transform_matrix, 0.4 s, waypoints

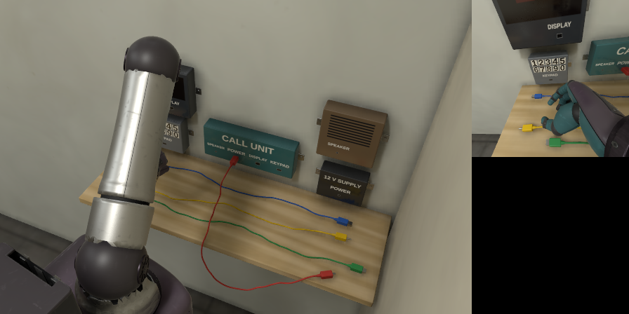R 460 335 94, 7 67 -73, 99 -10 0, 15, tips 15 26 124, 15 69 125, 6 43 74, -10 40 66, -21 39 60. Base. Camera -195 -396 990, 63 39 -67, 53 -85 1
matrix: 0.072 0.995 0.071 0.460 0.731 -0.101 0.675 0.335 0.679 0.004 -0.734 0.094; gripper: 0.015; thumb: 0.015 0.026 0.124; index: 0.015 0.069 0.125; middle: 0.006 0.043 0.074; ring: -0.010 0.040 0.066; little: -0.021 0.039 0.060
base: 0.000 0.000 0.000

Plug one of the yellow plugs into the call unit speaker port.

matrix: -0.171 0.972 -0.162 0.445 0.697 0.236 0.677 0.381 0.697 0.003 -0.718 0.038
